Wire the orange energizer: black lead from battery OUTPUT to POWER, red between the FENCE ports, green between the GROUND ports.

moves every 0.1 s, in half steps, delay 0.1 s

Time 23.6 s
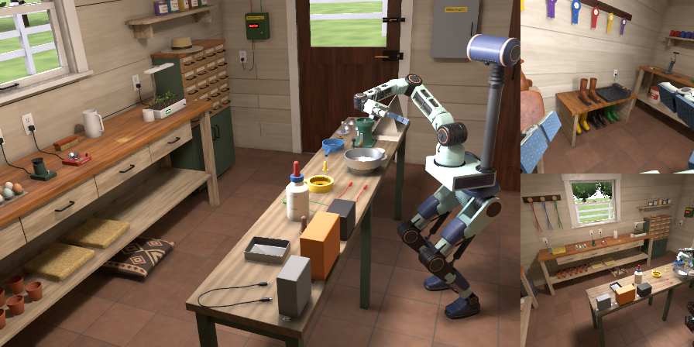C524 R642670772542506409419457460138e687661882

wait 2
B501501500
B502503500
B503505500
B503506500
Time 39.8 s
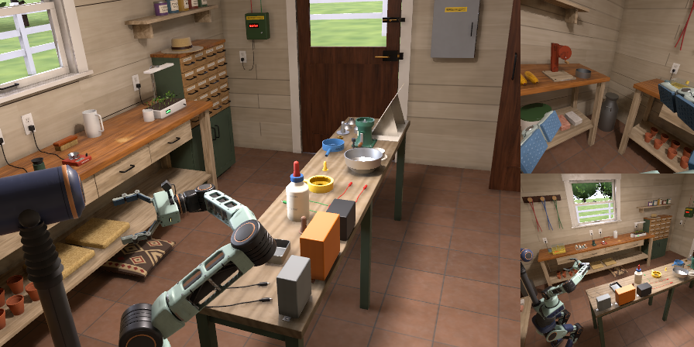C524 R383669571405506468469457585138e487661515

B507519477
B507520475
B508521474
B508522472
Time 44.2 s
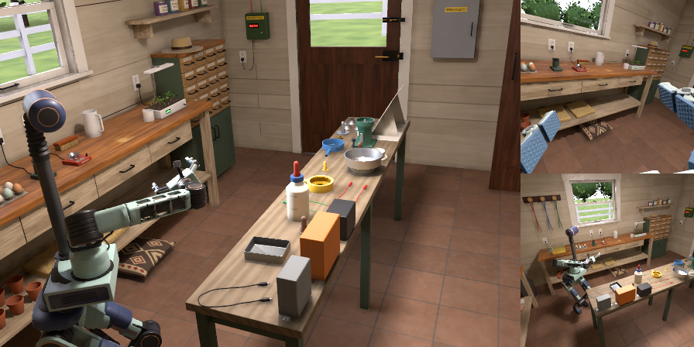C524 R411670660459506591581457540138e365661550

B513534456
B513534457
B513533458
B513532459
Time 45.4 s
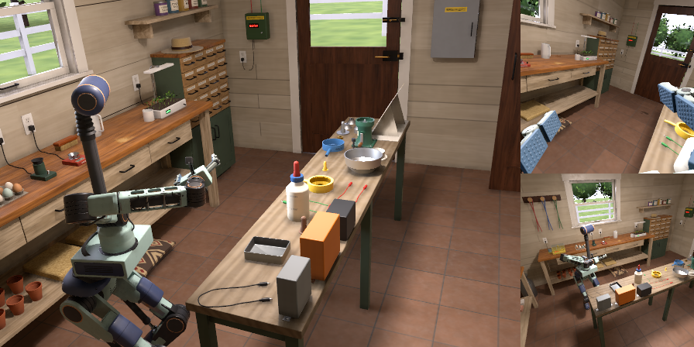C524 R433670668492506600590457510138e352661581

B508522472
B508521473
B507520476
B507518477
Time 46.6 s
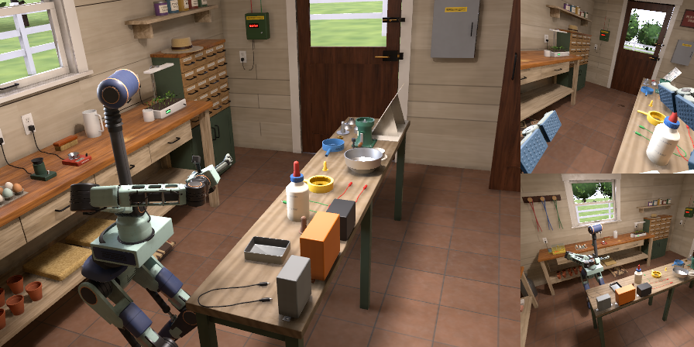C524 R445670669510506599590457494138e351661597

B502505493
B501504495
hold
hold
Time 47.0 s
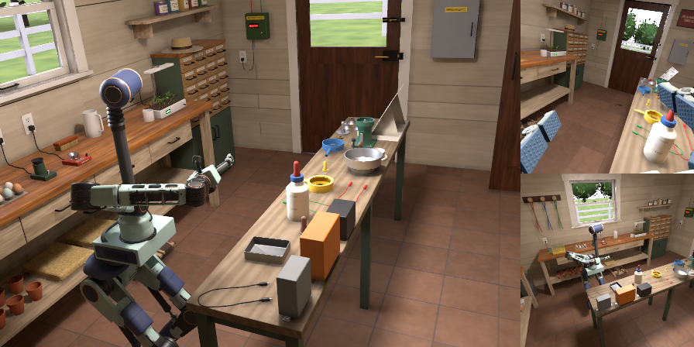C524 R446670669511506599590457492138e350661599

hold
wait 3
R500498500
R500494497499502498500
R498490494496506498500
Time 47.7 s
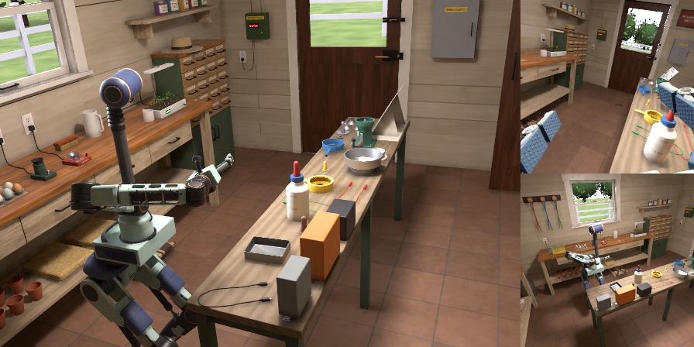C524 R446669669511506599590457492138e350660599

R499486491496508498500
R499482491496508498500
R499480488493510497500
R496476488492512496500
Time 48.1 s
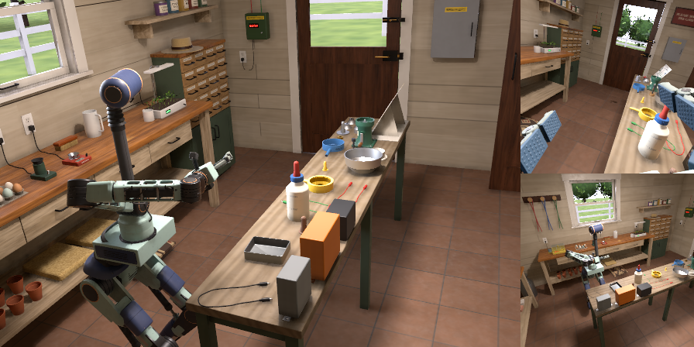C524 R446666667518509598589455488138e345657602

R498472487492514496500
R498470484490518497500
R497468485489518495500
R496468488488518494500
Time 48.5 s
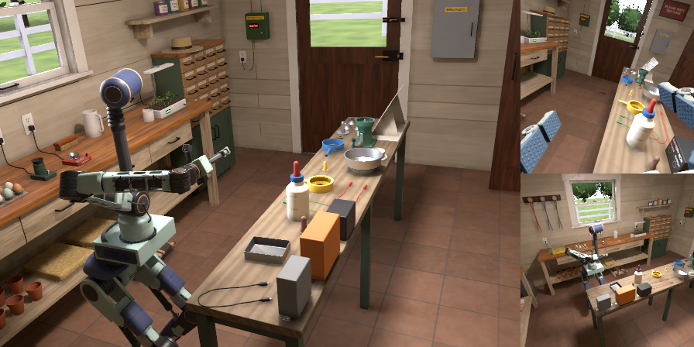C524 R446660664528515595586452482138e339653607

R499466488488520496500e457462550
R500466490486522498500e459458559
R501468492484524499500e459460563
R506472491484524499500e464462567
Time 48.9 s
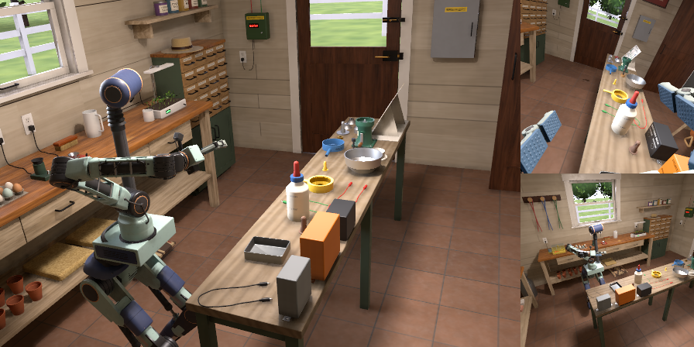C524 R445652661544524586581447474138e327643621

R507474493484524499500e469460571
R513476494486526500500e476460576
R517482496484526502500e482460579
R521490495483526504500e492462582
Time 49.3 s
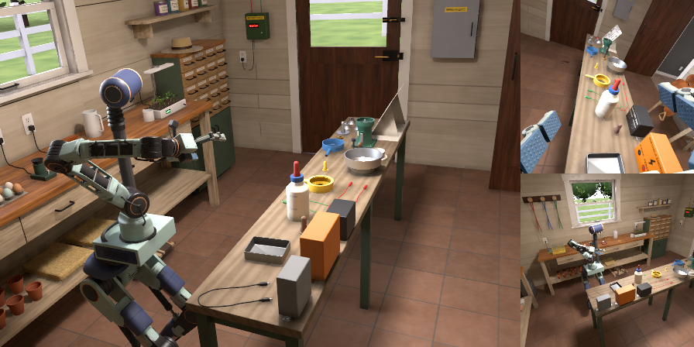C524 R446647660558533575575444466138e323636633

R525496494485526506500e502462582
R530502491486526508500e511464581
R535510487486526508500e520466579
R539518482487526509500e528468578
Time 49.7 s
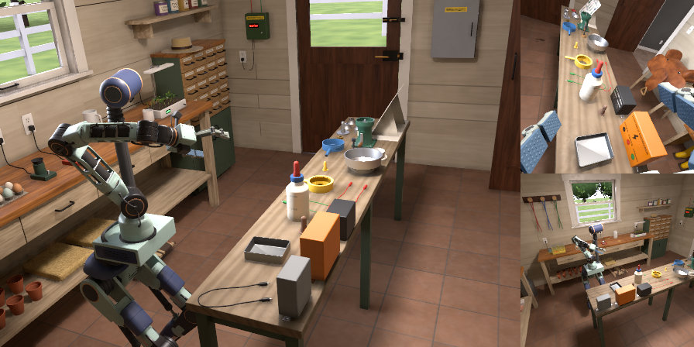C524 R453646658570545555570442458138e324626655

R543526477488526511500e539470573
R545534473492526513500e545474564
R544542466493526515500e552476556
R544552459495526513500e558478547
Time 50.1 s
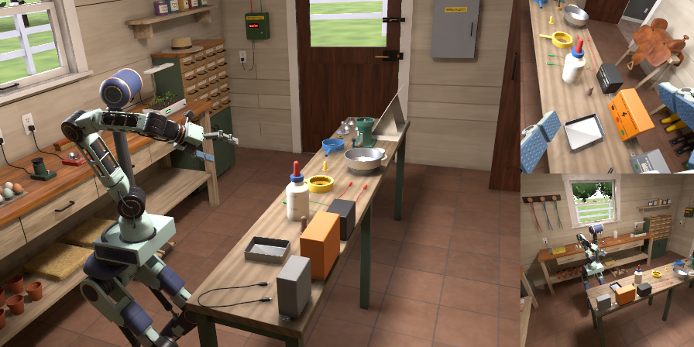C524 R462652653575555537566445449138e334620669

R542558453498526514500e562482539
R541564447499526516500e565486530
R535568443500526514500e566490517
R532572438503526515500e566492507
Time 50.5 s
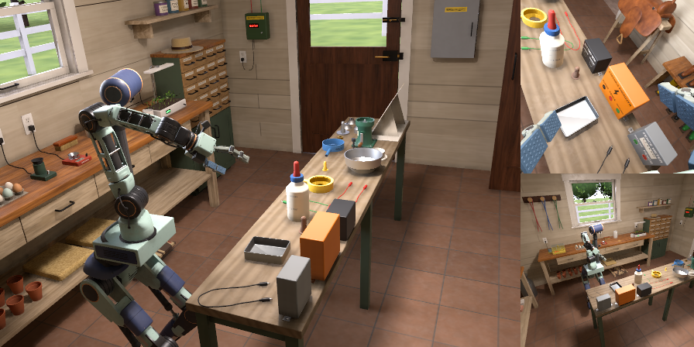C524 R471665642573564522561451438138e349616676

R526576433505526514500e565494498
R520578432506524513500e562498488
R513578432508524511500e557500479
R507576434510524510500
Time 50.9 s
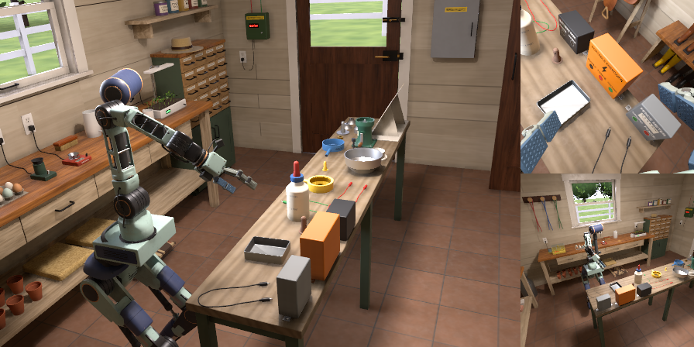C524 R476681628569571512553461425138e363616673

R502574434511524509500
R498574435513522508500
R495572437513522508500e534510454
R491566443513522508500e522510452
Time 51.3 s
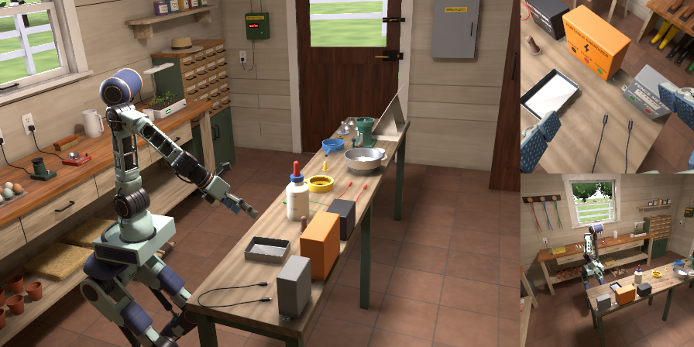C524 R477698614566575508542472414138e372617665

R485564442513522505500e517512448
R486560449514520502500e514512451
R485552454514520502500e509512454
R484546457513518501500e506512457
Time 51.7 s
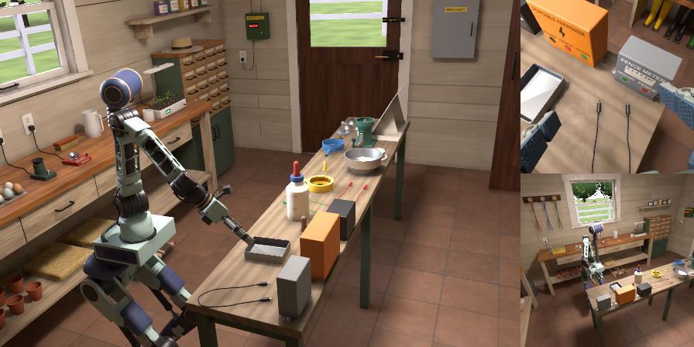C524 R474711602564576506529483406138e375620654

R485542462512516499500e501512460
R486538466512516499500e497512461
R485532469510514500500e494512465
R486526473509512499500e494510470
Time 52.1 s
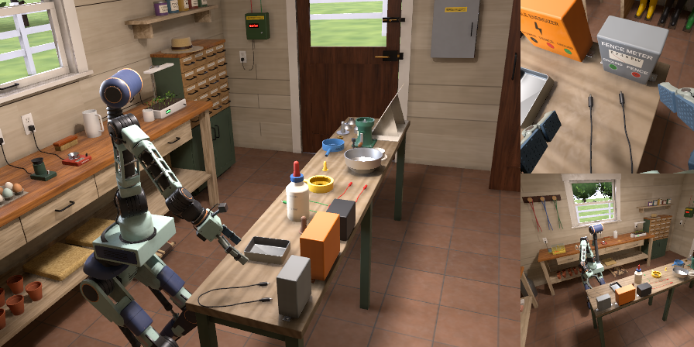C524 R471720594565576505517492402138e375623645

R488522476509512499500e493508473
R489520481506510498500e493508476
R491516484506508498500e493508480
R494510487504506499500e494506485
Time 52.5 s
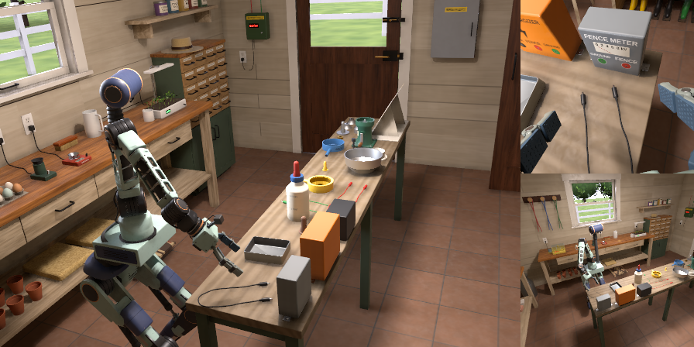C524 R468725589566575505510498400138e374624640

R496508491504504499500
R497506495
R498502497
hold
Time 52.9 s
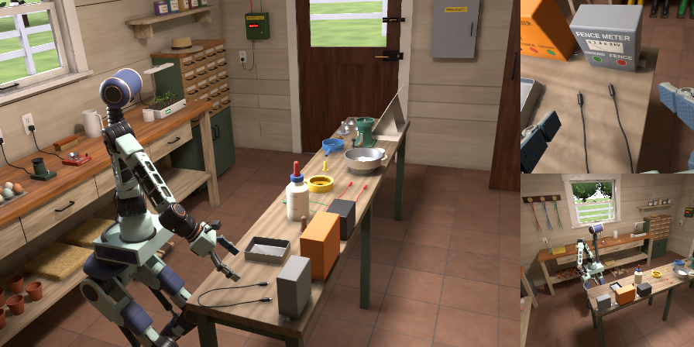C524 R467726587567574505507500400138e373625638

hold
R503502500500502500480
R512512504498502501500
R526524506495504503460
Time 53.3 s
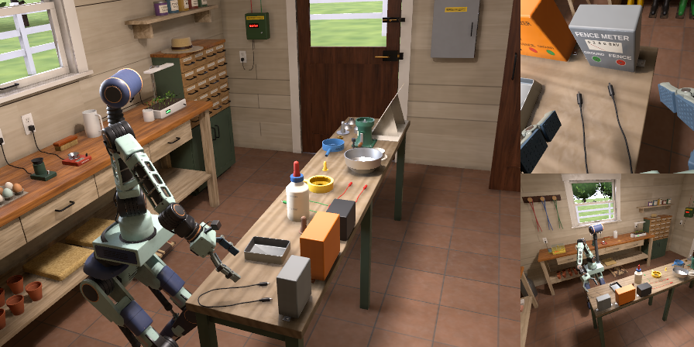C524 R468727587567574504506500400133e374625638

R539540507489508505460
R548554505486510508460
R556564502492506506460
R556568499501500502460
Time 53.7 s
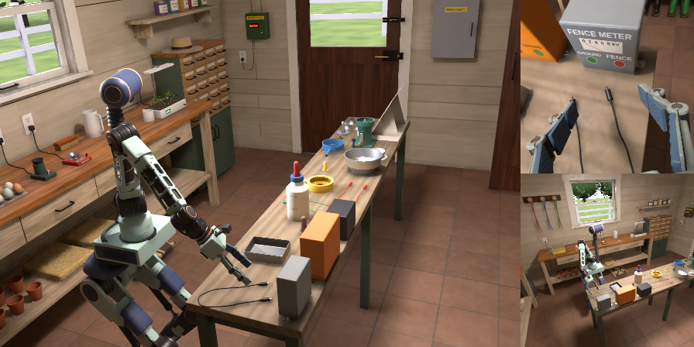C524 R477736588563577496501493400079e381629634

R540566498509494499462
R526558501510492497500
R514542500508494497500
R507530500
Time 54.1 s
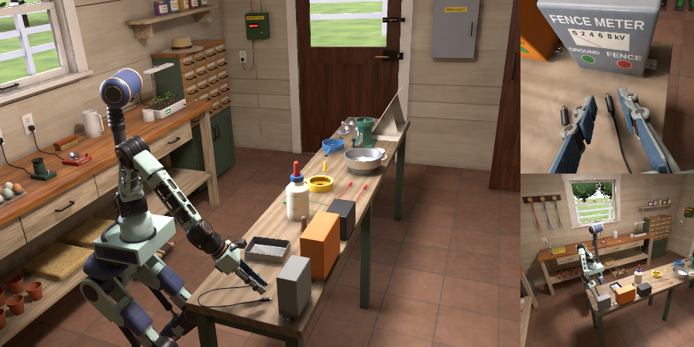C524 R485750588564577503506499400034e387638623

R502514499
R500504500
hold
hold
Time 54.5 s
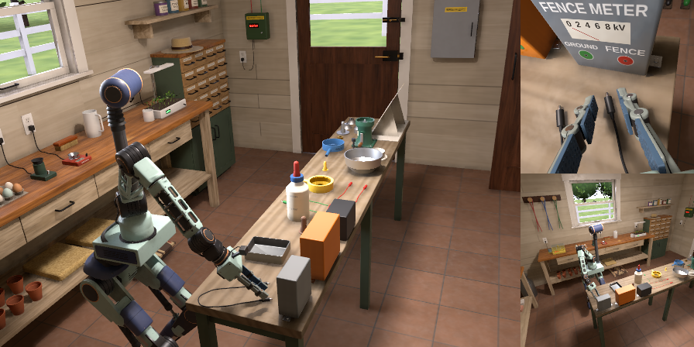C524 R486752588564577504506500400034e387640621

R500502500
R500508500500498500500
R498512501
R498512501
R498510501502498499500
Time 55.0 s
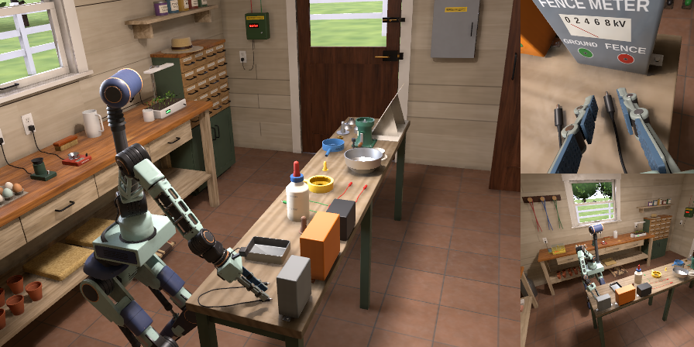C524 R485754588564577504507499400034e387641620

R500512500
R499512498
R500510500
R500510500
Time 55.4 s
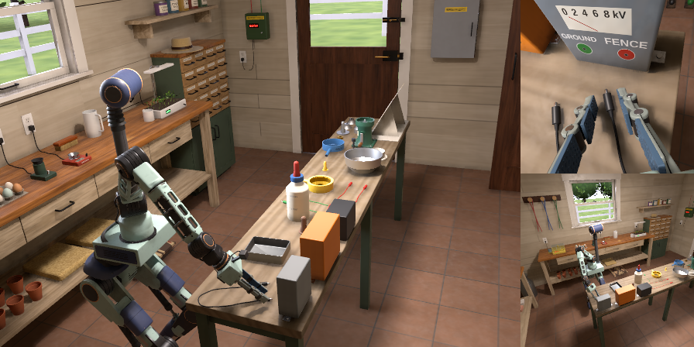C524 R485757588564576505508500400034e387643618

R501510502
R500510500
R500508500
R500506500
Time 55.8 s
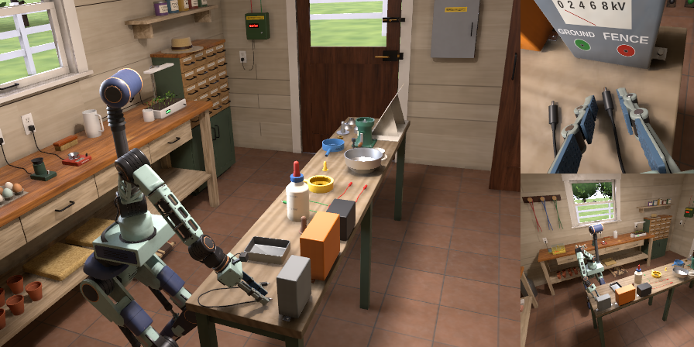C524 R485759588564576505508500400034e387644617

R500506500
R498508501
R500500500
hold
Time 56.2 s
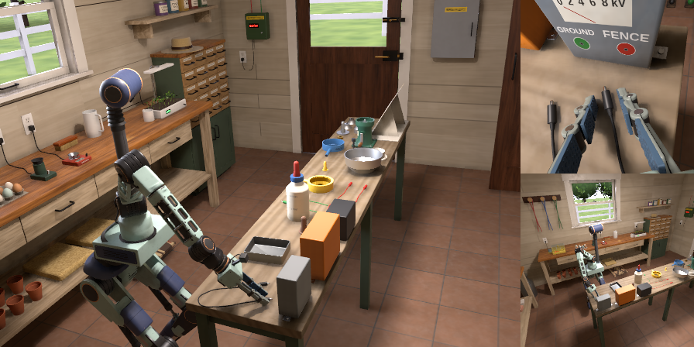C524 R485760588565576505508500400034e387644616

hold
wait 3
R500500500500500500466
hold
hold
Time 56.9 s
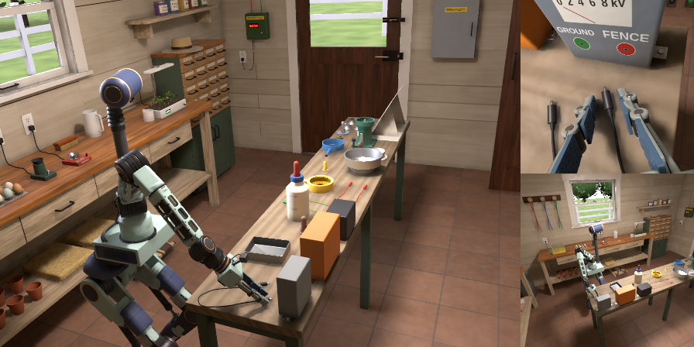C524 R485759588564576505508500400029e387644616

hold
hold
hold
hold
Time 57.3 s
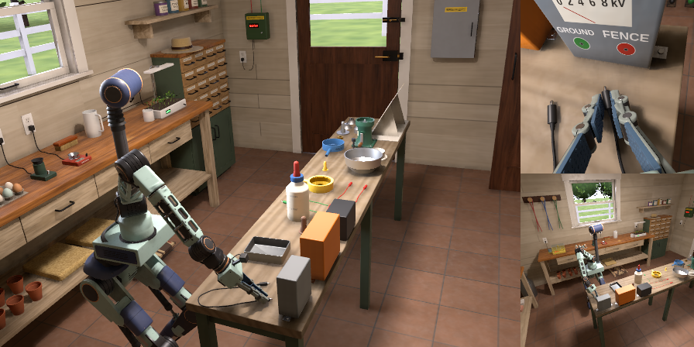C524 R485759588564576505508500400013e387644616

hold
R499486506
R501468512
R504454527501508502500
R507450544504516502500
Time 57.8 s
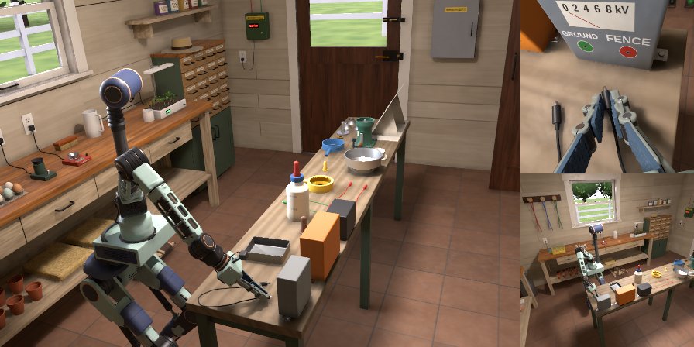C524 R485756589565576505508500400013e387642618

R511458571506526501500
R515470590507532500500
R518482598508534501500
R521488603510534500500
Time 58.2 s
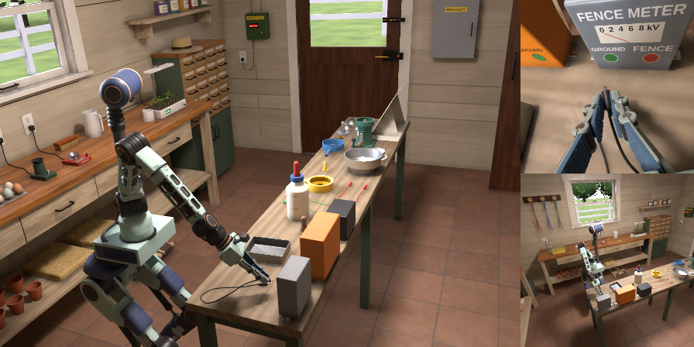C524 R488747606564576495486505401013e386631633

R529490602513532498500
R534488596517530496500
R544486596515522494500
R550486594512516496500
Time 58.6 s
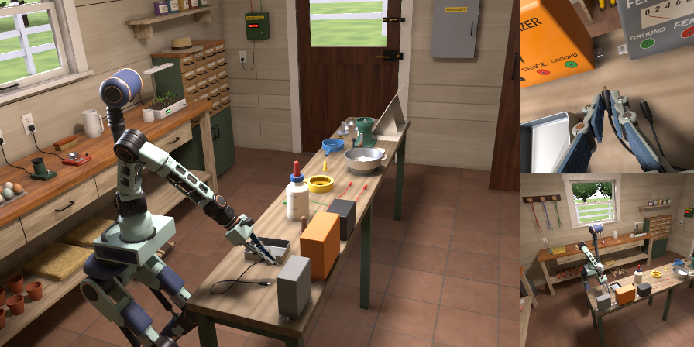C524 R494745625563576488466514407013e385632631

R553488592508508497500
R557490590
R561494586503498498500
R565500584e565530508
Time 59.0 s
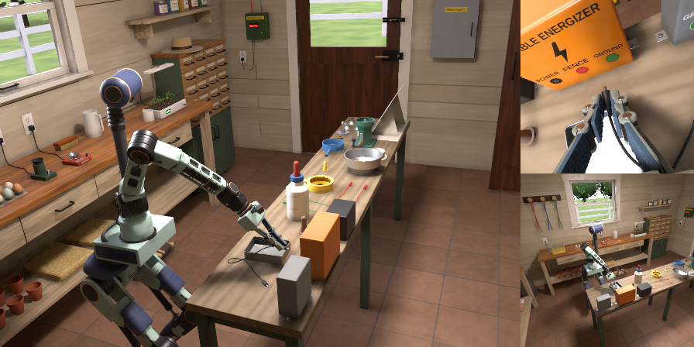C524 R505742645564576488460520411013e395634634

R563510571e568538506
R562518559e567542508
R553528541e559542507
R542530521499500498500e548540502
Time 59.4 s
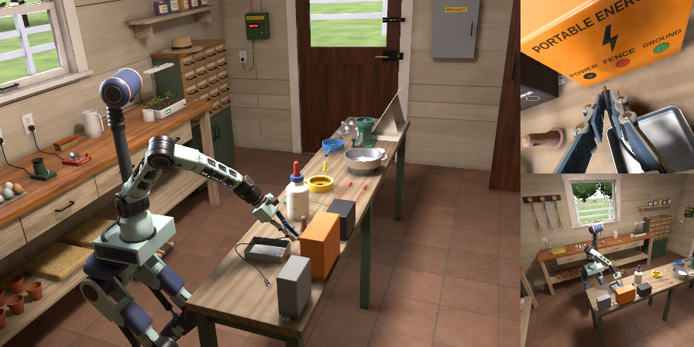C524 R519744661564576489460521411013e409642636

R530526508
R520520503
R508512501
hold
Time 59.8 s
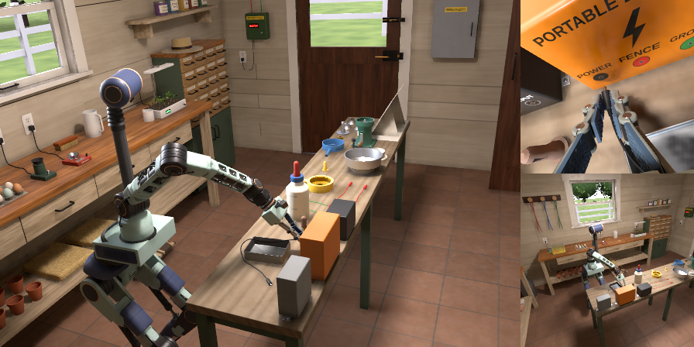C524 R526750665565575488460521411013e418649636

R500500500
hold
hold
R504498499
R508498497
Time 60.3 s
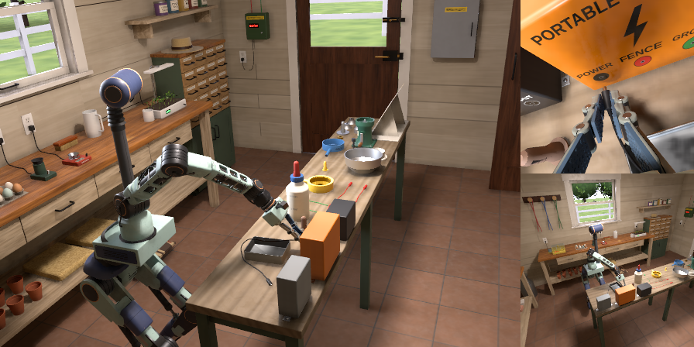C524 R526750665565575488460521411013e418649636

R510498497
R510500497499500498500
R510500497
R509498496
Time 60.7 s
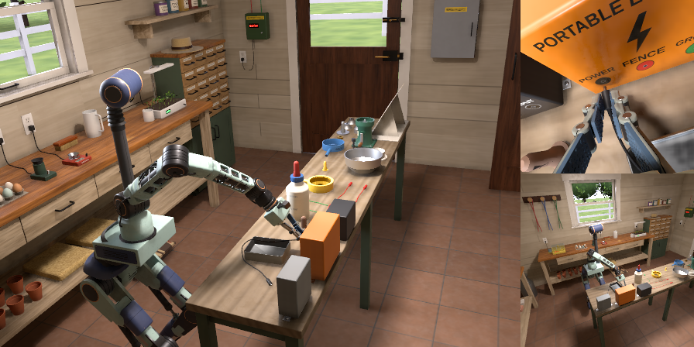C524 R528750664565575488460521411013e419650636

R509498496
R509500496
R509500496
R508500494
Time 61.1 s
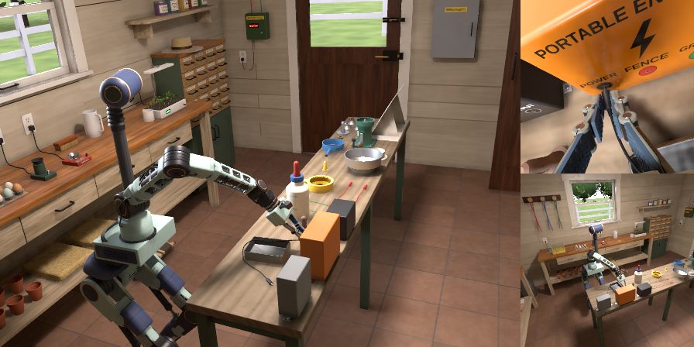C524 R530750663565575488460520411013e420651636

R511500492
R513498491
R515498490
R516500488499502496500
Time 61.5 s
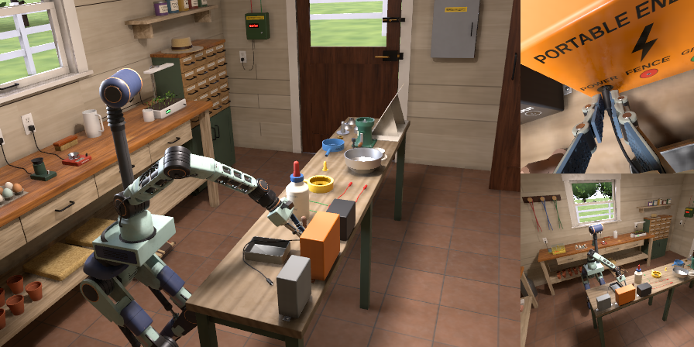C524 R531750663565575489460521411013e420651636

R518500487
R520500486
hold
R514498488
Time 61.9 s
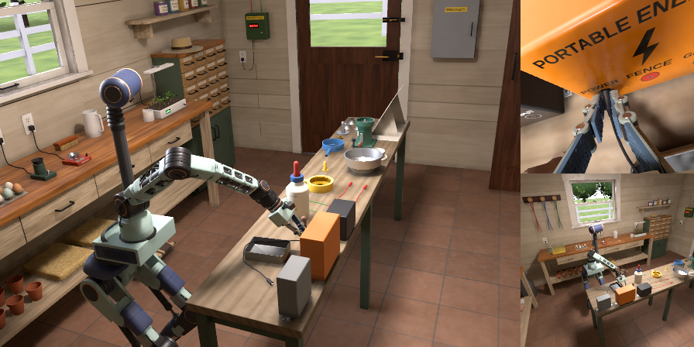C524 R533750662565575489460521411013e420652636

hold
hold
R509498491
R505498497
R502500499
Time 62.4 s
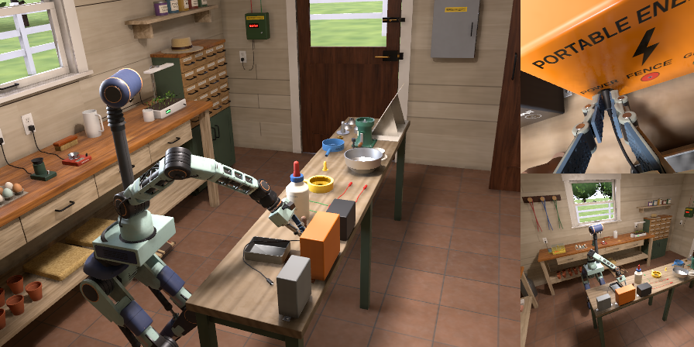C524 R532750662565575489460521411013e420652636

R497500502
hold
hold
R497500502498500501515
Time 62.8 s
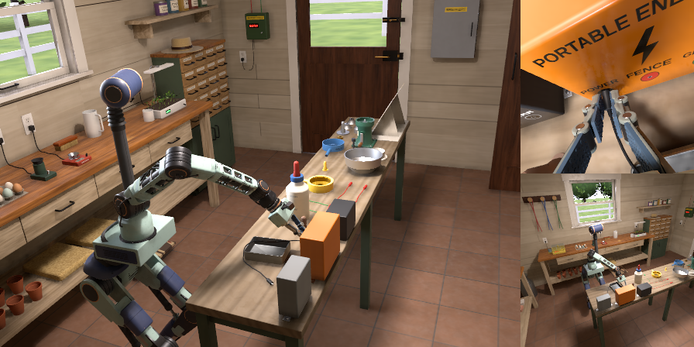C524 R532750662566574488460521411013e420652636

hold
R498500501500500500500
R500500500
R498498501
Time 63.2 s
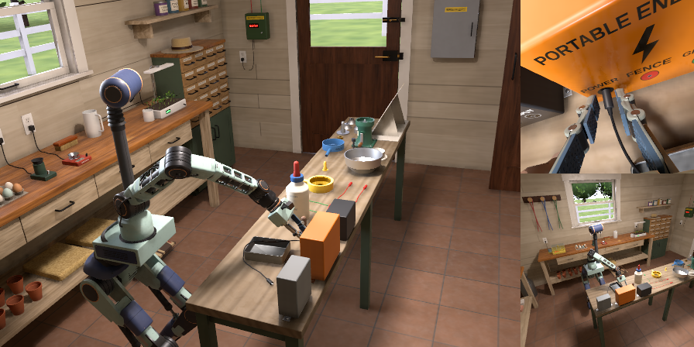C524 R532750663566574488460521411028e420651637

R488486504
R479474508500498500500
R470458516497492502500
R468450530492484503509
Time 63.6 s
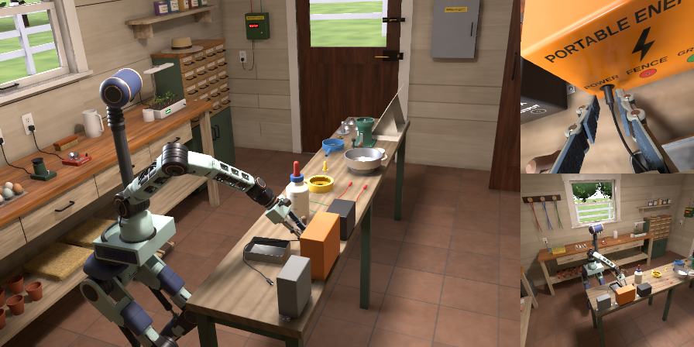C524 R528745664566574489462520409028e416646638

R474442550488476504500e469464515
R484442563485470506517
R493450576485466506500
R502462582485466506500
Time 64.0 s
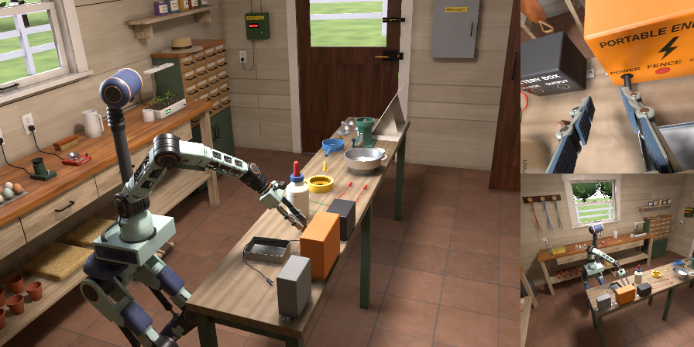C524 R524734675566575493478510403046e411641640

R516482582486468505500
R526500575490474503500
R526518560493484500500
R518528546
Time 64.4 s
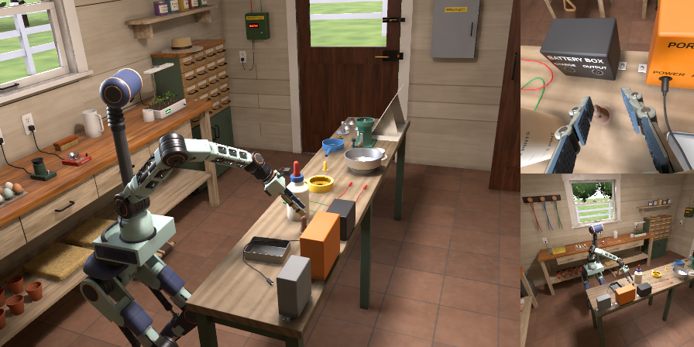C524 R528732693564577500500500400046e418644646

R512530531
R506526515500500500500
R502514506
hold
